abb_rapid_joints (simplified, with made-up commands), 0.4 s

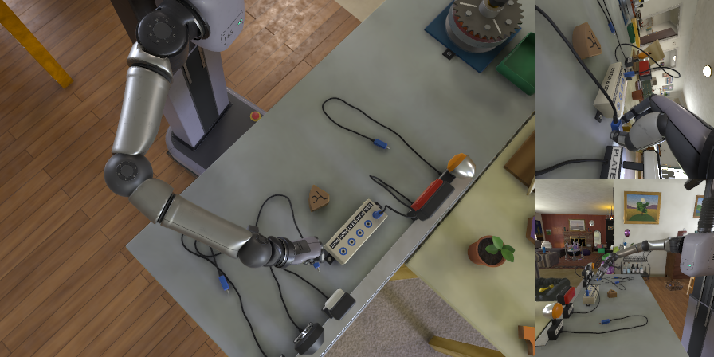R joints 77 71 87 82 -52 -30 -84, 580 -314 929, 46 -8 -89, 48 86 17, 3, tips 12 26 104, 13 48 105, 6 37 54, -8 33 50. Torso joints 810. Base. Camera 525 -453 1937, -14 23 -96, 82 57 1
MoveAbsJ [77.0,71.5,86.9,82.2,-52.0,-30.2,-83.9], v10, fine, tool0;
g_MoveTo 3.1;
Set_thumb [12.1,26.4,104.0];
Set_index [13.4,47.8,105.3];
Set_middle [5.6,36.6,54.4];
Set_ring [-8.3,33.5,49.5];
Set_torso [810.1];
Set_base [0.0,0.0,0.0];

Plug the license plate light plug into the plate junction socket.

MoveAbsJ [84.5,65.7,81.6,79.1,-50.2,-30.4,-51.2], v150, fine, tool0;
g_MoveTo 0.0;
Set_thumb [14.6,40.0,99.5];
Set_index [16.2,34.5,100.1];
Set_middle [5.6,37.1,53.3];
Set_ring [-8.3,34.0,48.5];
